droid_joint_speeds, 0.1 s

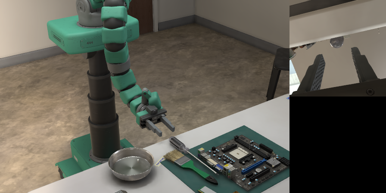R joints -12 29 25 26 -39 -31 -10, 691 -55 32, 99 2 -14, -2 100 0, 46. Torso joints 393. Camera 1759 -755 846, -77 44 -46, 52 85 -4

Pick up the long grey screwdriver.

[-0.19, 0.08, -0.10, -0.11, 0.33, -0.04, 0.41, 0.58, 0.000]
